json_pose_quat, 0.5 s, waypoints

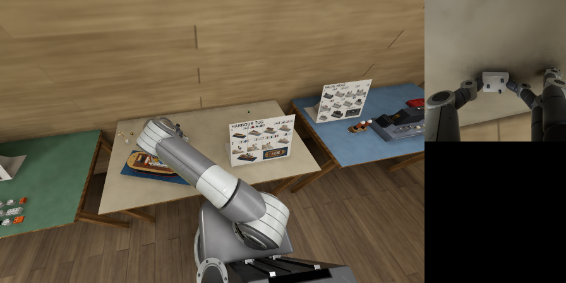R 698 301 26, 37 -20 -91, 57 82 5, 42, tips 0 -34 175, 30 102 174, 0 31 178, -30 102 174. Base. Camera 10 148 926, 57 -7 -82, -12 -99 0
{"arm": {"position": [0.698, 0.301, 0.026], "rotation": [0.211, 0.296, 0.931, -0.040], "gripper": 0.042, "thumb": [0.000, -0.034, 0.175], "index": [0.030, 0.102, 0.174], "middle": [0.000, 0.031, 0.178], "ring": [-0.030, 0.102, 0.174]}, "base": [0.000, 0.000, 0.000]}

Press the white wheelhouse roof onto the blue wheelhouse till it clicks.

{"arm": {"position": [0.698, 0.301, 0.022], "rotation": [0.210, 0.297, 0.931, -0.038], "gripper": 0.046, "thumb": [0.000, -0.037, 0.175], "index": [0.030, 0.103, 0.174], "middle": [0.000, 0.033, 0.178], "ring": [-0.030, 0.101, 0.174]}}
